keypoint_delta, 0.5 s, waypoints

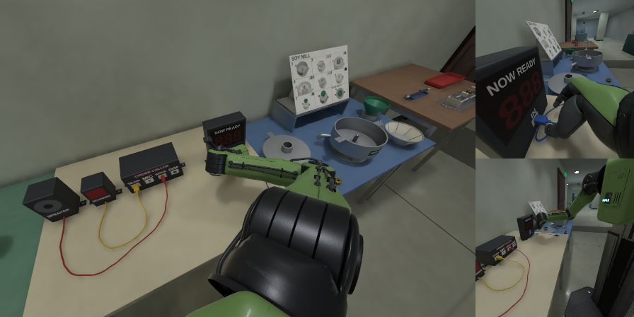R -17 549 541, -23 79 57, 90 -6 43, 26, tips 14 19 124, 15 75 126, 6 44 71, -10 41 64. Base. Head -60 47. Camera 624, 0 73 69, 100 0 0

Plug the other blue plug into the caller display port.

R500489500497500499505499502t501500500i500500500m500500502r500499502 B500500500
